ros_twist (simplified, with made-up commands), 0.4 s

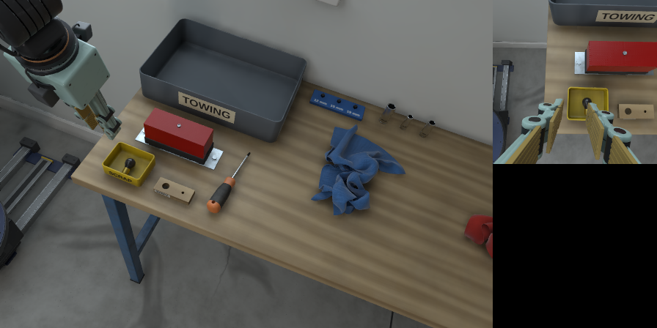R 678 238 169, 1 26 -97, 100 -10 -1, 38. Camera 1084 -180 825, -12 57 -81, 92 37 12

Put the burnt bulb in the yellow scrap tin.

twist: {linear: {x: -0.058, y: -0.020, z: 0.097}, angular: {x: 0.32, y: -0.11, z: -0.27}}
gripper: {position: 0.038}
